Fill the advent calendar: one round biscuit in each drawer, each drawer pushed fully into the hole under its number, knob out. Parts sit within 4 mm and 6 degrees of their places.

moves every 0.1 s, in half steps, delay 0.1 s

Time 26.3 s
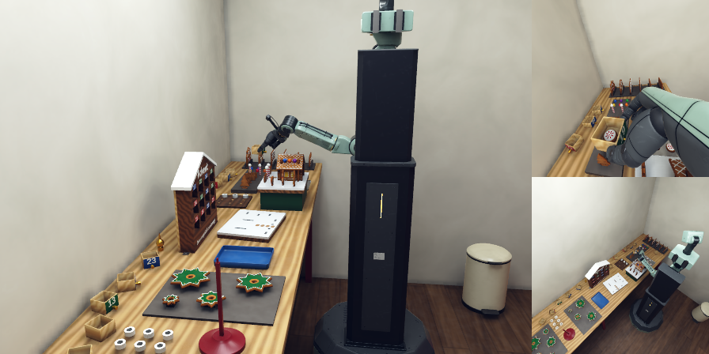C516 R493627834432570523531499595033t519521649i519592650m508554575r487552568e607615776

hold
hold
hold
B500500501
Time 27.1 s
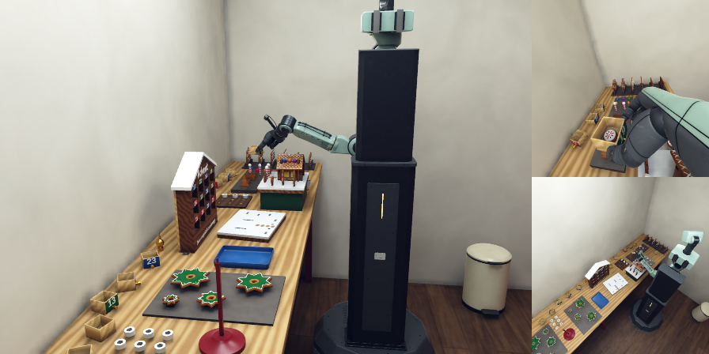C516 R490627829431570520528500596033t519521649i519592650m508554575r487552568e605615775

B500500545
B500500551
B500500556
R500498498 B500500560
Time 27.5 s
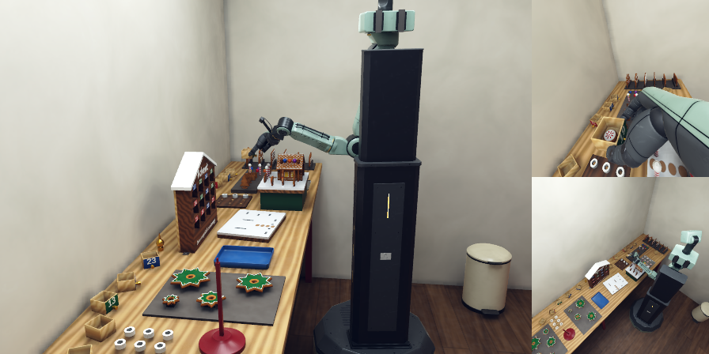C516 R480627808429570510514500599033t519521649i519592650m508554575r487552568e602615772

B500500561
B500500559
B500500555
B500500550
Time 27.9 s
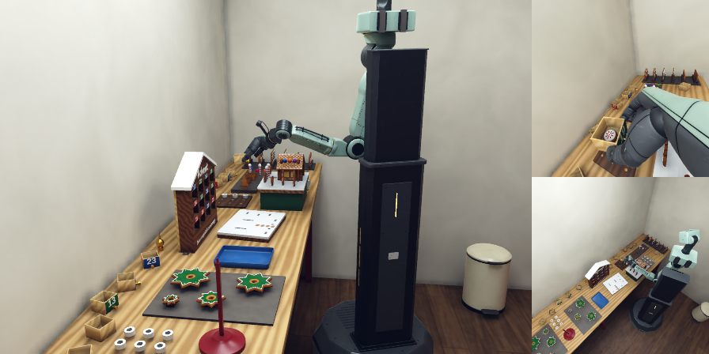C516 R472627780429570497495500600033t519521649i519592650m508554575r487552568e599615768

B500500543
R500500502 B500500535
B500500525
R501500502 B500500514
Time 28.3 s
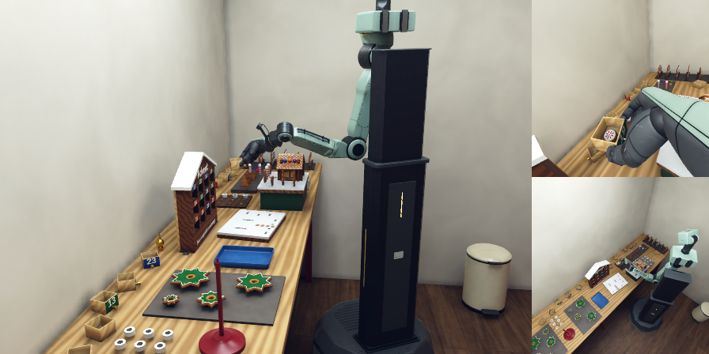C516 R470627760430570488483499599033t519521649i519592650m508554575r487552568e597615764

R501500504
hold
hold
Rt500519497
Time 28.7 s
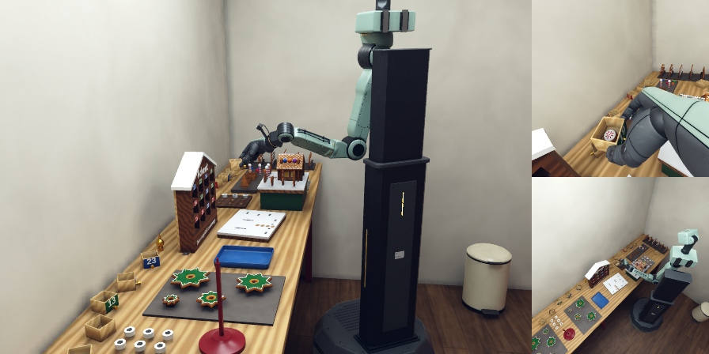C516 R470627759430570487481500598033t519521649i519592650m508554575r487552568e596615763

hold
hold
R499500494
R498502483500502500500
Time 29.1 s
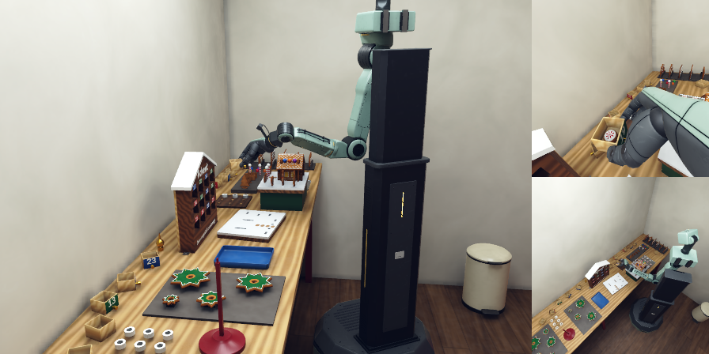C516 R470627758430570487481500598033t518521649i519592650m508554575r487552568e596615763

R497504468500506500500
R495504453500508500500
R493508435500512500500
R491508420500514500500
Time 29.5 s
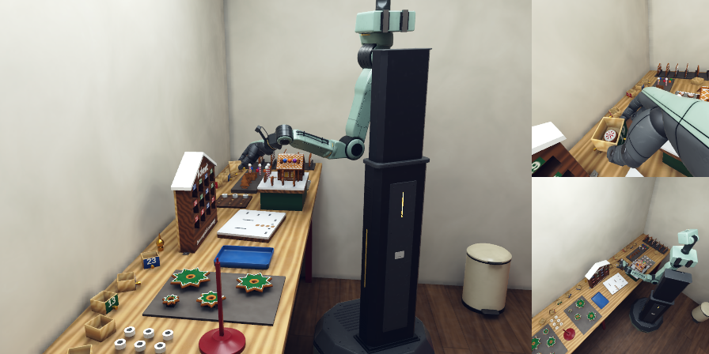C516 R469628750429570491486500599033t518521649i519592650m508554575r487552568e593614760

R491510409500514500500
R494512406498516500500
R496510415498514500500
R495508429500510500500
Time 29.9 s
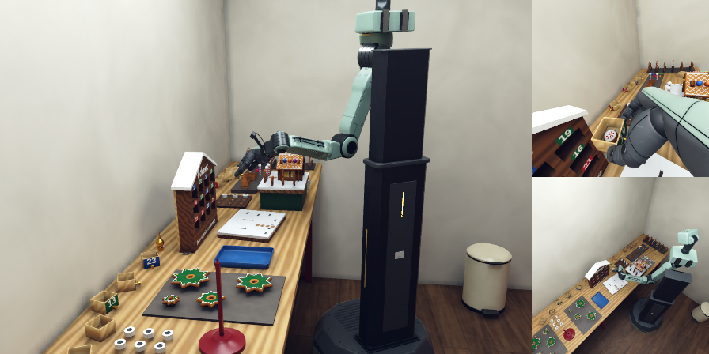C516 R467630730428569499499500600033t518521649i519592650m508554575r487552568e584609749

R490506448500508498500
R486504466499506498500t503519497
R475500486
R467500500
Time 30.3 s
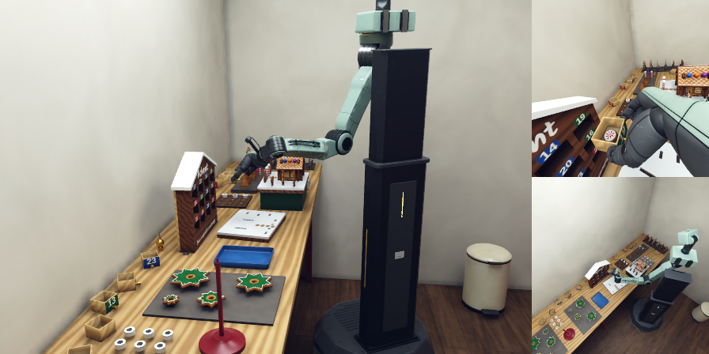C516 R464632720428570504505500600033t519521649i519592650m508554575r487552568e576603739

R471500507
R482500506
R491498502
hold
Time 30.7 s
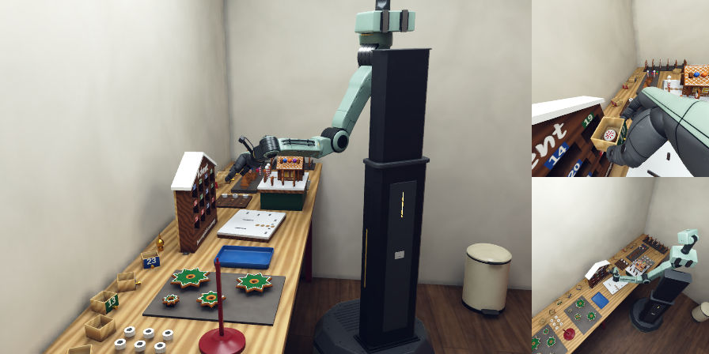C516 R459632721429570503505500600034t519520649i519592650m508554575r487552568e572600738

hold
hold
R491504504501502504500
R484508506500502508500
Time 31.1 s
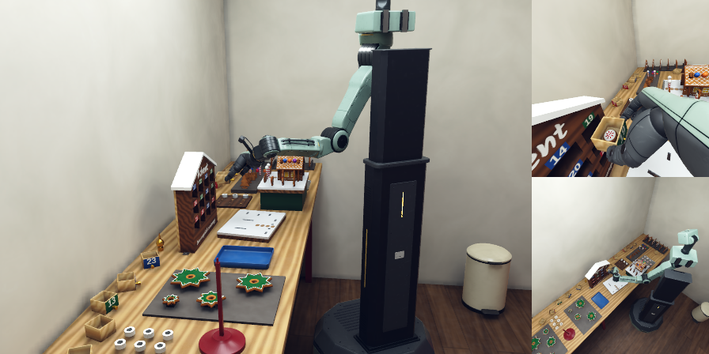C516 R458632721428569503505500600034t519520649i519592650m508554575r487552568e571600738

R484508504501500513500
R489508503501500515500
R493506502500500510500
R493502502
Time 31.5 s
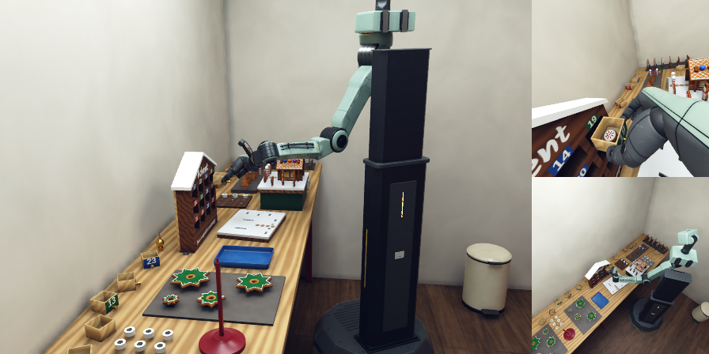C516 R455634722422563504505500600034t519520649i519592650m508554575r487552568e571600738

R493502502500500502500
R495504505
R495502505500500498500
R493498504499500494500
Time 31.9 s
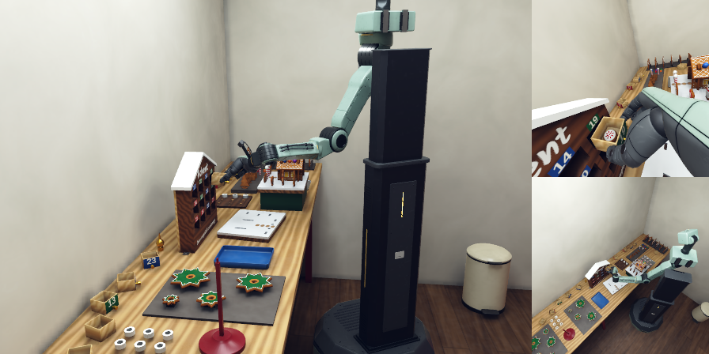C516 R453634723421562504505500600034t519520649i519592650m508554575r487552568e571600738

R487494503498502489500
R482492500499506487500
R476492496499510487500
R472494495500514490500
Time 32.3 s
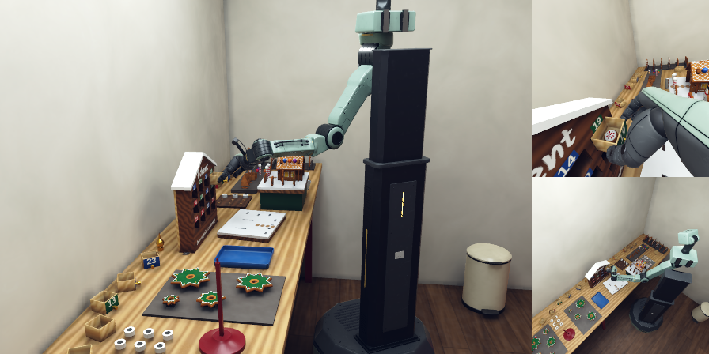C516 R450633723427568506508500600034t519520649i519591650m508554575r487552568e566596736

R474496498499514494500
R478496499499510498500t501520497
R488496499
R498498500500502500500
